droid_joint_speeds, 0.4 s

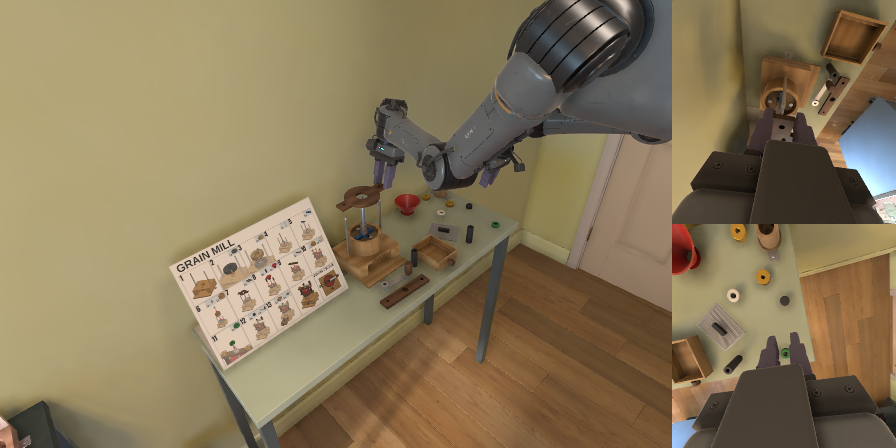R joints -3 22 -12 91 -38 -63 57, 434 -271 143, 26 -1 -97, -6 -100 0, 19. L joints 31 -5 -22 63 -28 -99 -41, 556 94 256, 0 22 -97, -100 0 0, 31. Torso joints 704. Base. Camera -225 845 908, 65 -47 -59, -63 -77 -9

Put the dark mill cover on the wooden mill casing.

[0.00, 0.00, 0.00, 0.00, 0.00, 0.00, 0.00, 0.80, 0.05, 0.03, -0.11, -0.23, 0.06, 0.22, 0.04, 0.78, 0.000, 0.000, 0.000, 0.000]
